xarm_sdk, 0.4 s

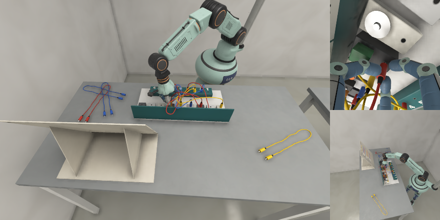R 125 -593 61, 17 16 -97, -83 56 -5, 15, tips 0 -15 132, 15 8 142, -12 8 132. Base. Camera 644 -931 688, -58 34 -74, 52 85 -2
arm.set_servo_cartesian([125.0, -593.5, 61.0, -176.9, 13.1, -123.5])
arm.set_gripper_position(89)
arm.move_thumb(0.0, -15.2, 131.9)
arm.move_index(14.9, 8.1, 141.9)
arm.move_middle(-11.8, 7.9, 131.9)
base.move(0.0, 0.0, 0.0)

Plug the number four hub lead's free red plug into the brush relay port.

arm.set_servo_cartesian([124.9, -593.4, 53.9, -177.0, 13.1, -123.6])
arm.set_gripper_position(2)
arm.move_thumb(0.0, -10.2, 129.2)
arm.move_index(15.2, 8.3, 142.1)
arm.move_middle(-6.9, 1.2, 127.5)
